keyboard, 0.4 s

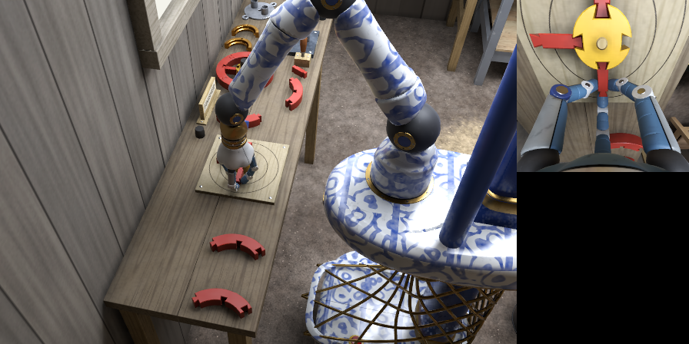R -75 1018 886, 0 100 3, 73 2 -68, 13, tips 0 -15 146, 13 8 147, -12 7 146. Base. Camera 1047, -2 74 67, 100 2 0

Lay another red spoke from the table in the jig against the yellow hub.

> r4 z3 thumb 0 -8 2 index 6 7 3 middle -3 2 0
